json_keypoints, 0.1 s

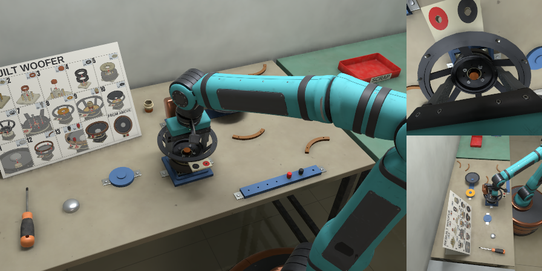R 405 267 76, 11 1 -99, -16 99 0, 95. Camera -450 467 901, 72 -21 -66, -25 -97 3
{"arm": {"points": [391.9, 265.5, 195.8, 414.2, 210.6, 76.7, 395.5, 323.9, 76.3]}}

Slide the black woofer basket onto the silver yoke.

{"arm": {"points": [391.0, 264.5, 199.6, 412.4, 214.0, 80.7, 395.7, 317.4, 79.9]}}
